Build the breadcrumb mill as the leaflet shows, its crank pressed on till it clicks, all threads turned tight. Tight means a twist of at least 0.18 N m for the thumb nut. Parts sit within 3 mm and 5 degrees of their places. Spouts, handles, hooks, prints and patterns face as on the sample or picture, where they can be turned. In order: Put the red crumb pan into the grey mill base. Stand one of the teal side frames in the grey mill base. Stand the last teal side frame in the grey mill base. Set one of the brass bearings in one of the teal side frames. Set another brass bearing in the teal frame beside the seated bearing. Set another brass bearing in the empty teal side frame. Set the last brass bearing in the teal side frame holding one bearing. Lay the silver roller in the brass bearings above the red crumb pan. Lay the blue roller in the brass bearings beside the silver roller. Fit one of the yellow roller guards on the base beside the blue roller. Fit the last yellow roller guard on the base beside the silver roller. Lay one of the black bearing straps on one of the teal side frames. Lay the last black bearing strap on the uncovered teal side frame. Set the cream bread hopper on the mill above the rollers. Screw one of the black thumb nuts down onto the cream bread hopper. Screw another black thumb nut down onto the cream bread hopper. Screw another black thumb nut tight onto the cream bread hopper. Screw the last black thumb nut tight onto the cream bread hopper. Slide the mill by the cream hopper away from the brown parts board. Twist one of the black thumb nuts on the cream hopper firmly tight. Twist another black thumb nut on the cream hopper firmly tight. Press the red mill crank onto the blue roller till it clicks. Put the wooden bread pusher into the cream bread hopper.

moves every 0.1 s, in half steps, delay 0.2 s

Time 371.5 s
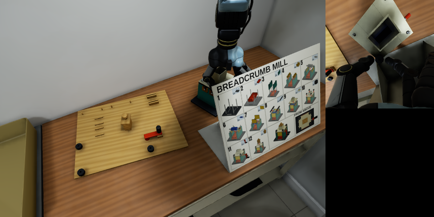C548 R554625389505600500600495496030t500472676i530625657m500525678r470622659e533468317

R502500496
R509500491500502500500
R514500489
R513500510
R510500533
R514500539t500503499
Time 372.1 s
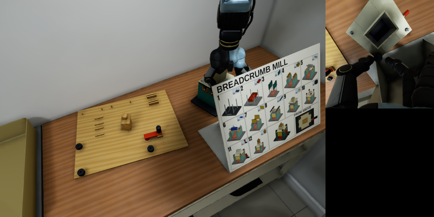C548 R555626388505600499600495494031t500471676i530625657m500525678r470622659e533467316

R518500530t500504499
R503500517t500505498
R482500507
R468500493t500503499
R466498478t500500501
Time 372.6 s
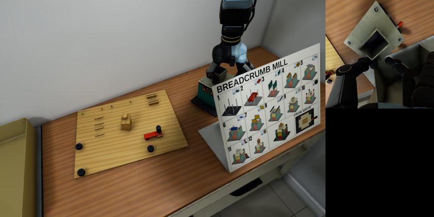C548 R558626395505600499600495494031t500471676i530625657m500525678r470622659e534470321

R478498466t500499501
R489500460
R488502462
R482500470m500496499
R496500483
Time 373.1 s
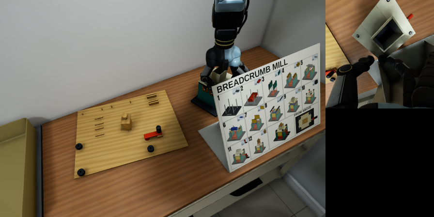C548 R551626388505600500600495494033t500472676i530625657m500529679r470622659e531468315

R518500495m500496499
R534500508m500499500
R537500521
R522500534m500501500
R510500542
